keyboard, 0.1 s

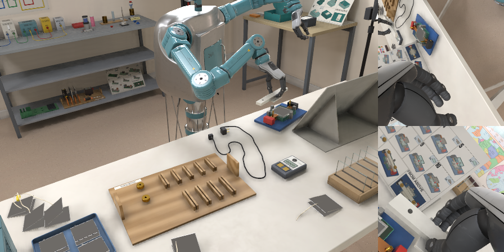R 331 613 1311, -1 100 0, 69 1 -72, 20, tips 16 30 124, 24 65 125, 7 65 125. L 603 514 1810, 68 73 -6, 46 -36 81, 22, tips 15 -28 124, 24 -65 125, 7 -66 125. Base. Camera 785, -3 50 87, 100 6 0

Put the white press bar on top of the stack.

R> d3 f4 w4 x15 L> x1
